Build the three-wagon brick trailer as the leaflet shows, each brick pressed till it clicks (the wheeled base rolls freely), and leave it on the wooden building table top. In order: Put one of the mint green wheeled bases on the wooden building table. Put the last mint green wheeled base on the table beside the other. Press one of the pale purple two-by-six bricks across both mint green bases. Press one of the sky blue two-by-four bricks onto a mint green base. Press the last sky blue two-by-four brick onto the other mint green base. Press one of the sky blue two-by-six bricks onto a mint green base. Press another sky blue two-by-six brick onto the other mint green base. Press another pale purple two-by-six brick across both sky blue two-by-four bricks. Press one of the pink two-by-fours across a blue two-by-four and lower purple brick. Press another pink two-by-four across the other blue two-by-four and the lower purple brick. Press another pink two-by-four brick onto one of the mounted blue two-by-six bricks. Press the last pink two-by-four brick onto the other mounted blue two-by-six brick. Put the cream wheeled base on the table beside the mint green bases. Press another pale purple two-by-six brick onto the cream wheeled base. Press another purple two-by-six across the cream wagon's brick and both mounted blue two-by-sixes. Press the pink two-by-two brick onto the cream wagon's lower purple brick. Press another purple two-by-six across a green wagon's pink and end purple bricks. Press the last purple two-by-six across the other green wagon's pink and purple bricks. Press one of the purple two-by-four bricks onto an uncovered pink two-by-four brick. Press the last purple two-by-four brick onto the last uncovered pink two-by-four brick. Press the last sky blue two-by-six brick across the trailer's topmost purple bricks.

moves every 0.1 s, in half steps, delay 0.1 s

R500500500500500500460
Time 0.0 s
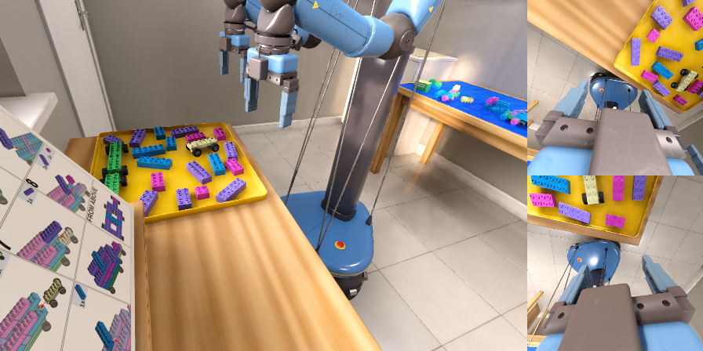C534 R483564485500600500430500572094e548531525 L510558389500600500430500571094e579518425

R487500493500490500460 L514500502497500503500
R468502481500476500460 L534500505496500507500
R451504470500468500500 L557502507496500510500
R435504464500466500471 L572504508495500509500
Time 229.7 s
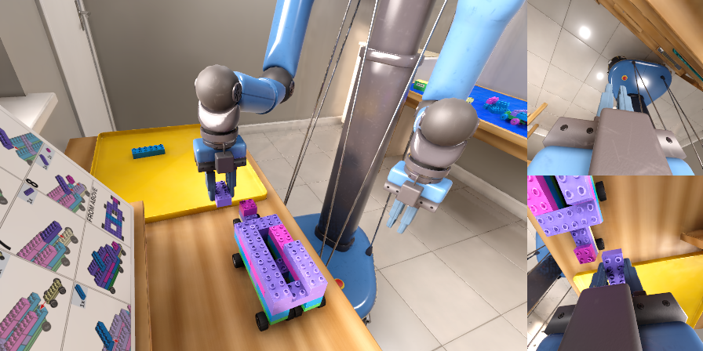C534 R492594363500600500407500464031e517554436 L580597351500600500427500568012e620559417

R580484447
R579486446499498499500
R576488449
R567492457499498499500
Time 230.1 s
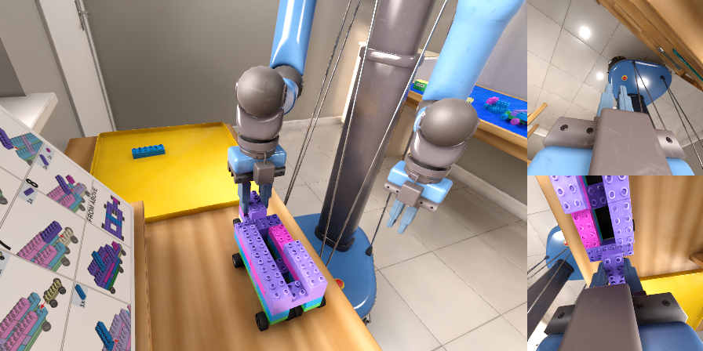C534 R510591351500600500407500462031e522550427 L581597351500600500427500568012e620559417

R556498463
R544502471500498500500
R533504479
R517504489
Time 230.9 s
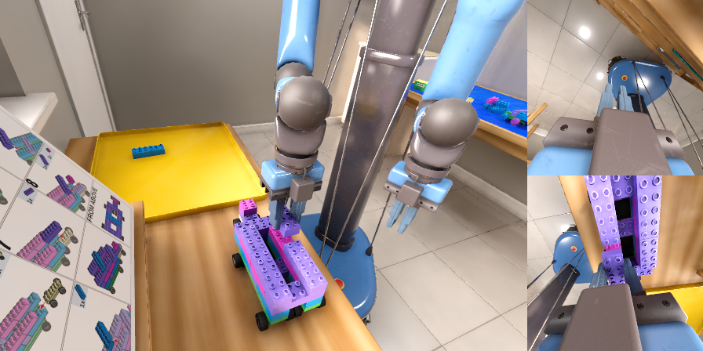C534 R521591344500600500408500461031e526547422 L581597351500600500427500568012e620559417

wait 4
R501502499
R501508496
R500516497
R500522500
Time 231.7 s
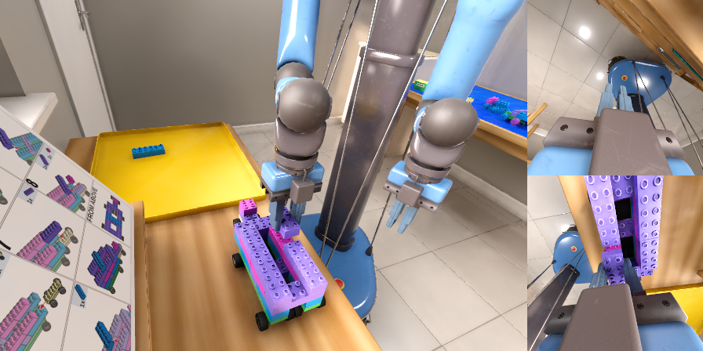C534 R521593343500600500408500461031e526547421 L581597351500600500427500568012e620559417

R501522499
R503516497
R503512497
R501510499
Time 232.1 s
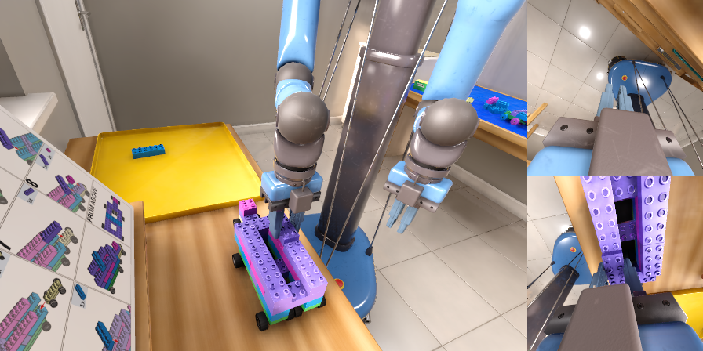C534 R521597343500600500408500461031e526547422 L581597351500600500427500568012e620559417

R499508499
R497506500
R499512504
R498520507503500500500
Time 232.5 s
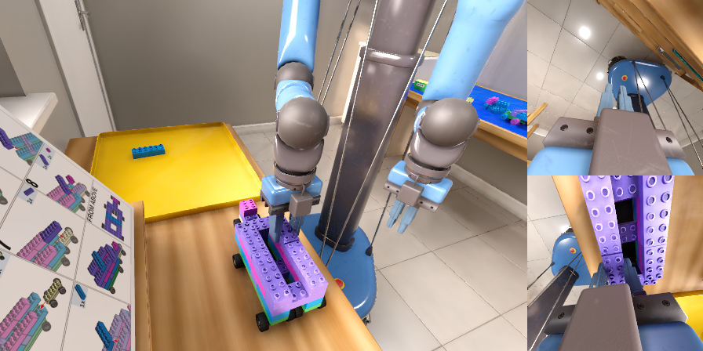C534 R521598342500600500408500461031e526547422 L581597351500600500427500568012e620558417

R498528510
R500534511
R501530510504500499500
hold
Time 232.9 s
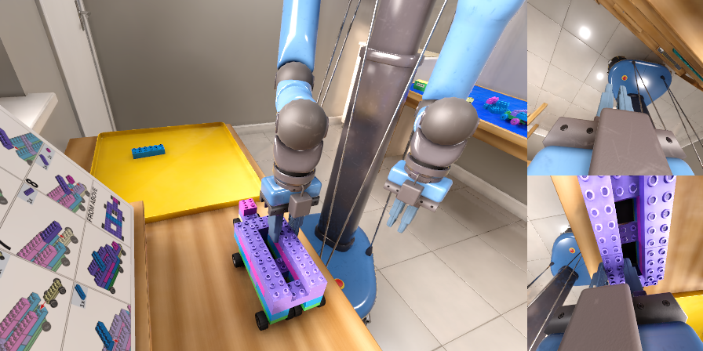C534 R521599343500600500408500461031e526547422 L581597351500600500427500568012e620558417

R501530507
hold
hold
hold
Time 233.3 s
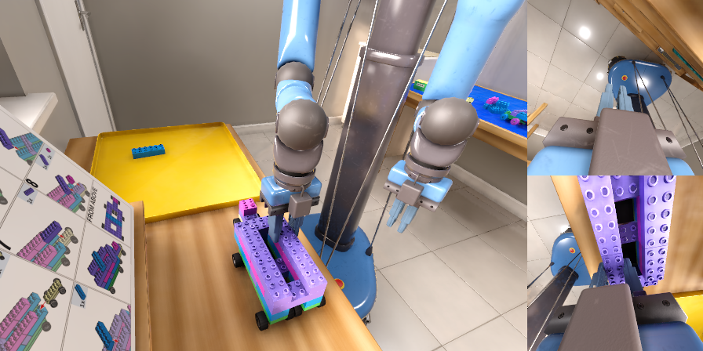C534 R521599343500600500408500461031e526547422 L581597351500600500427500568012e620558417

hold
R501516504501500499500
R500502500500500500510
R500500497
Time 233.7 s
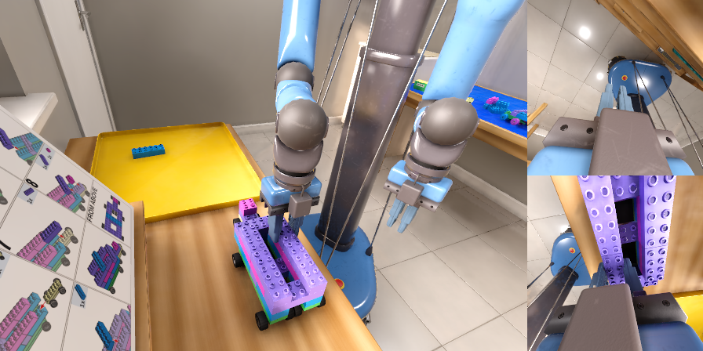C534 R521599343500600500408500461031e526547422 L581597351500600500427500568012e620559417

hold
hold
hold
hold
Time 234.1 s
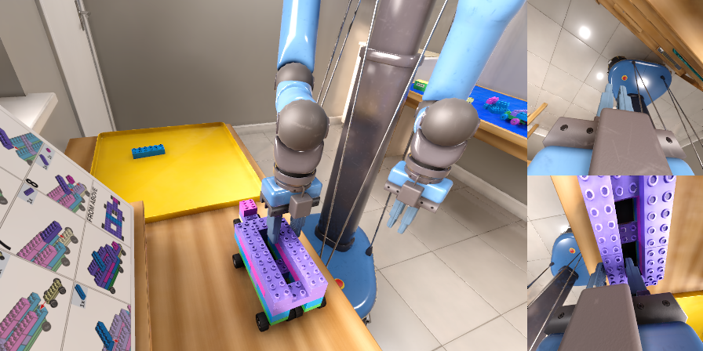C534 R521599343500600500408500461041e526547422 L581597351500600500427500568012e620559417

R500496500
R500476500
R497458503500502500511
R474456519500508500500
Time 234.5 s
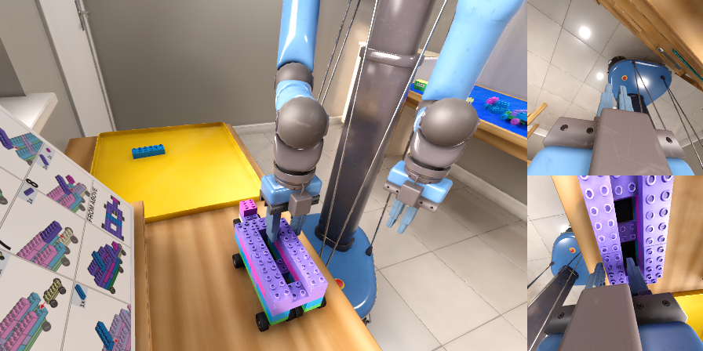C534 R521595343500600500408500461048e526547422 L580597351500600500427500568012e620559417

R446464539500514500500
R424478551500520500500
R414488558501524499500
R411496561501526499500
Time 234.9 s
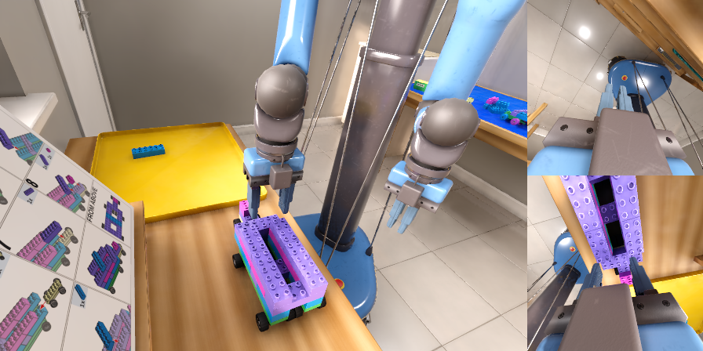C534 R508589352500600500404500473052e521551429 L581597351500600500427500568012e620559417

R411502561500528500500
R413506565501530501500
R414506567501532501500
R416508565501534501500
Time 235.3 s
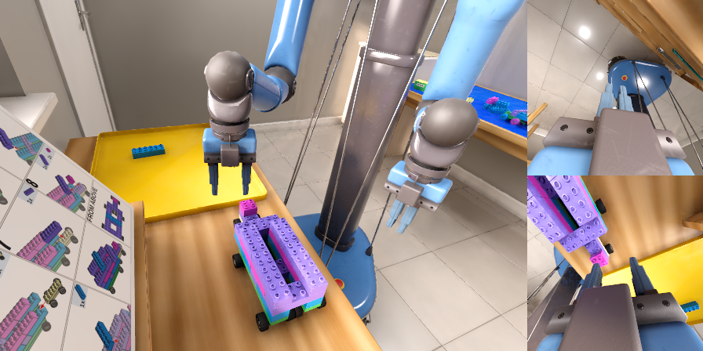C534 R488589366500600500400500495052e515554438 L581597351500600500427500568012e620559417

R416512568501534501500
R418512571500536500500
R421512571500536500500
R423512572501536501500
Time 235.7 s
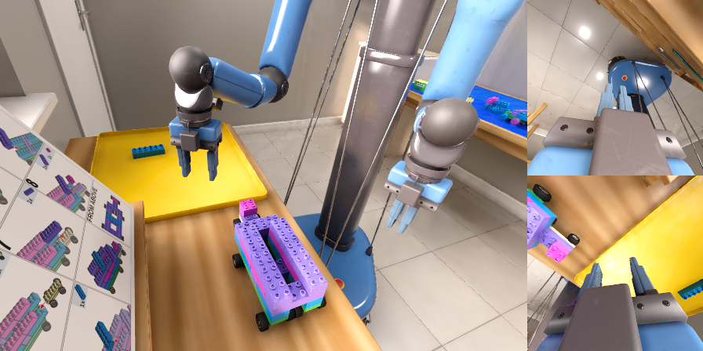C534 R470591381501600500403501522052e511556446 L580597351500600500427500568012e620559417

R423514575501538501500
R425516575501538501500
R428516578501536501500
R430516580501536501500
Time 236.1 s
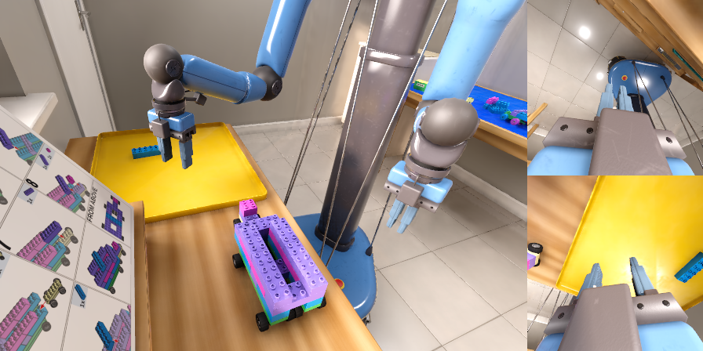C534 R453595398501600500413501549052e508557452 L581597351500600500427500568012e620559417

R430518580500536500500
R431518581500534500500
R432518582501532501500
R435520582501530501500
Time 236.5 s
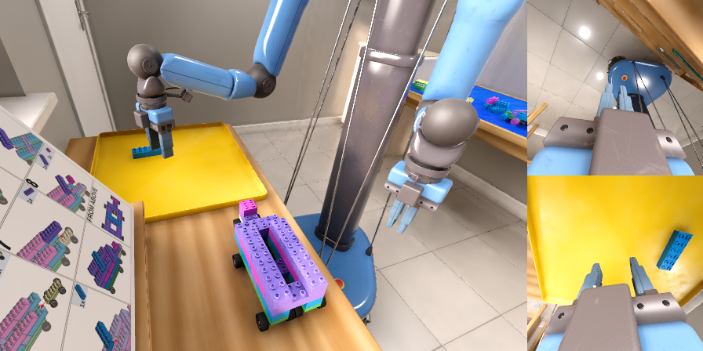C534 R435599419501600500431501573052e503557456 L581597351500600500427500568012e620559417

R438520580501528501500
R447520571501526501500
R457518559500524503500
R465516545500522503500
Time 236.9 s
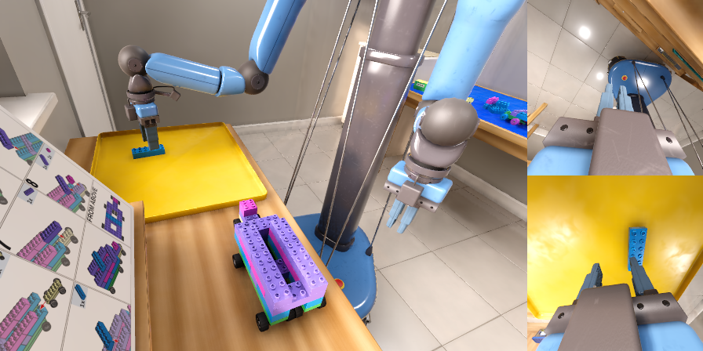C534 R424604433501600500446501584052e498555460 L580597351500600500427500568012e620559417

R473514532501518501500
R486508517
R497502506500502500500
hold
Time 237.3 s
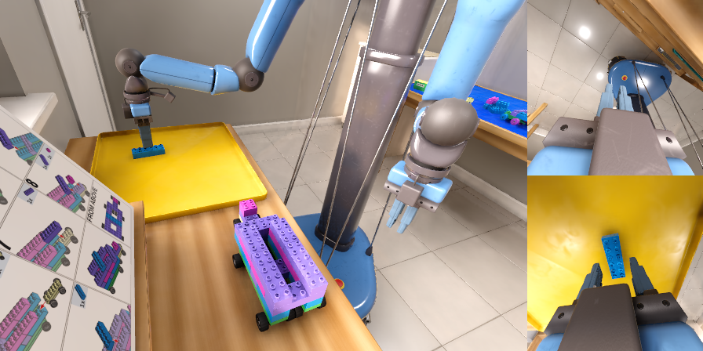C534 R420606439500600500455500589052e496555461 L580597351500600500427500568012e620559417

hold
hold
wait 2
R500512497
R500526497
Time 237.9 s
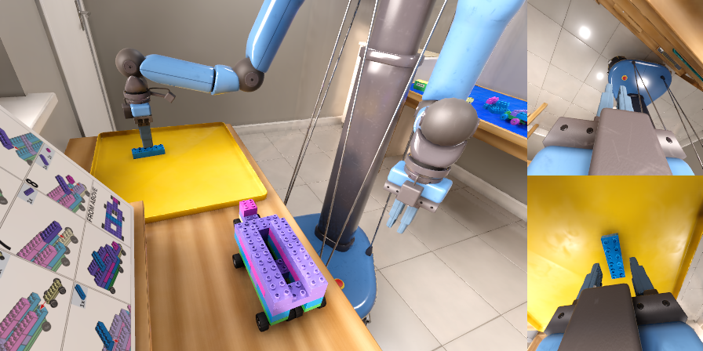C534 R420607439500600500455500589052e496555461 L581597351500600500427500568012e620559417

R500532500
R500534500
R500528500
R500518500
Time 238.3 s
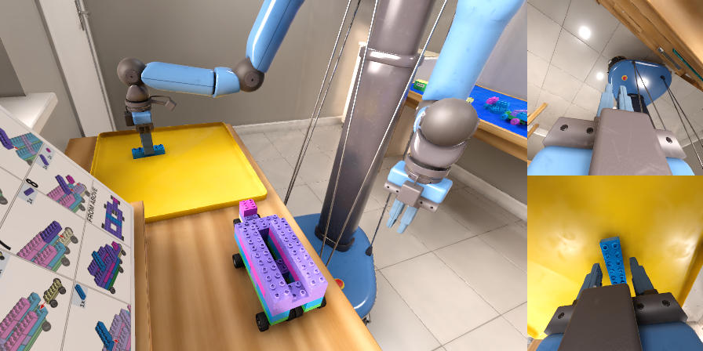C534 R420614439500600500455500589052e496555461 L580597351500600500427500568012e620559417

R500510500
R500502500
hold
R500500500500500500460
R500500500500500500460
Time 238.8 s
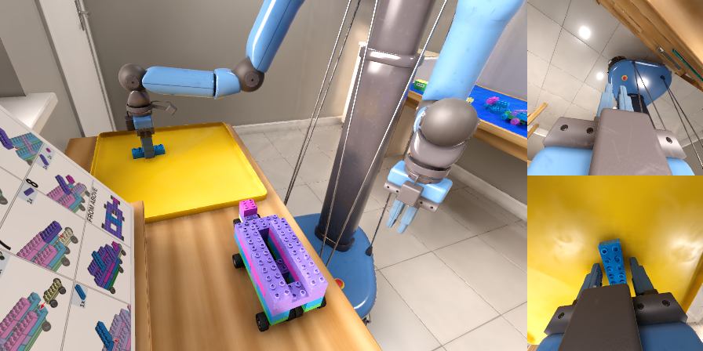C534 R420616439500600500455500589052e496555461 L581597351500600500427500568012e620559417

R500498500500500500460
hold
R500500500500500500464
hold
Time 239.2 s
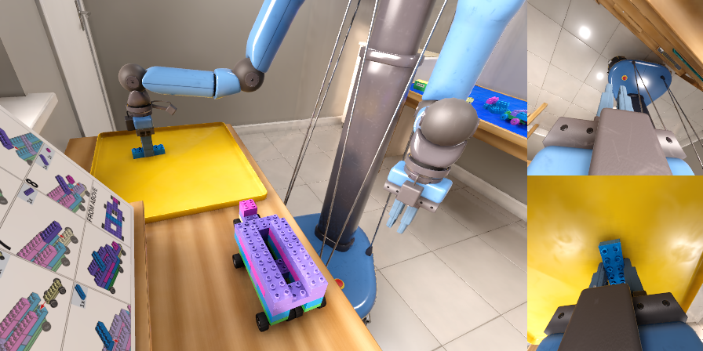C534 R420615439500600500455500589031e496555461 L581597351500600500427500568012e620559417

hold
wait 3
R500492500
R504484496
R523476475
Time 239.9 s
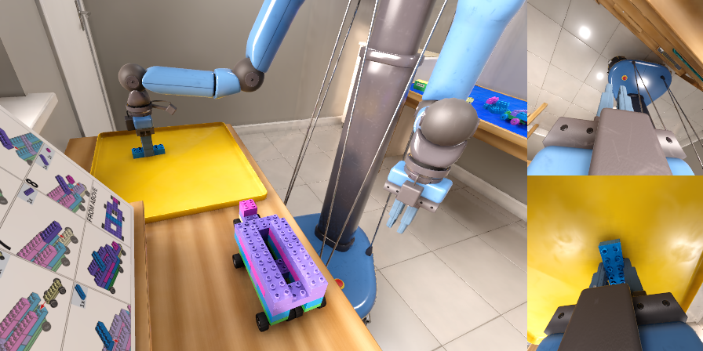C534 R420614439500600500455500589031e497555461 L580597351500600500427500568012e620559417

R546472453
R559472437
R565472429
R566474427
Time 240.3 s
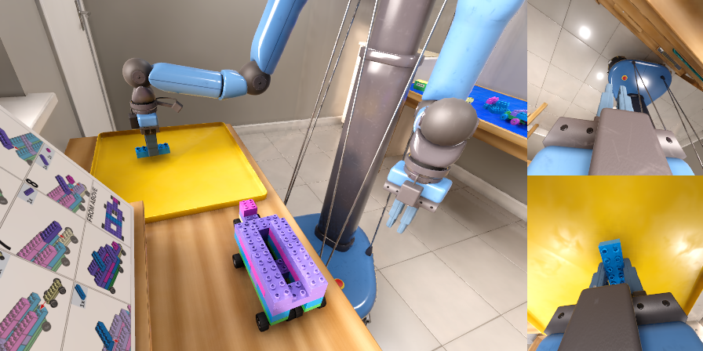C534 R430608428500600500455500589031e504557459 L581597351500600500427500568012e620559417

R566478427499502499500
R568478426
R568478426
R568478426500502500500
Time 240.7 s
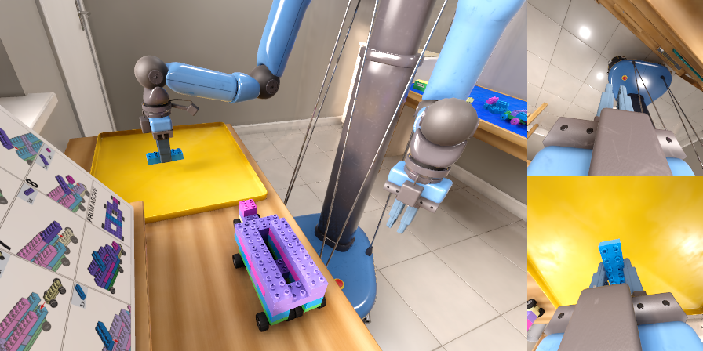C534 R445603411500600500456500590031e510558456 L580597351500600500427500568012e620559417

R566480425
R568480423500502497500
R566480425
R568480426499502499500
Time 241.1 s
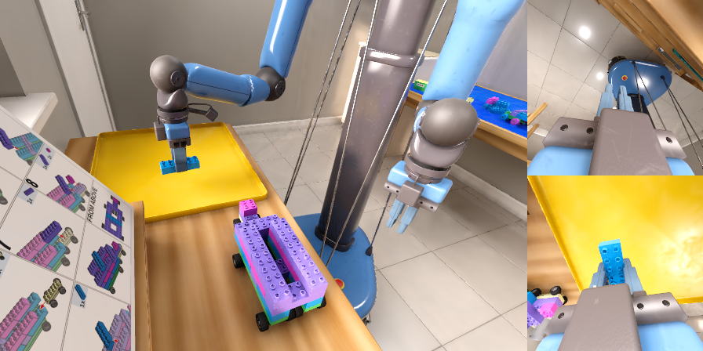C534 R460599394500600501457499590031e512558451 L581597351500600500427500568012e620559417

R568480426
R568480426
R569480425499502499500
R569482425
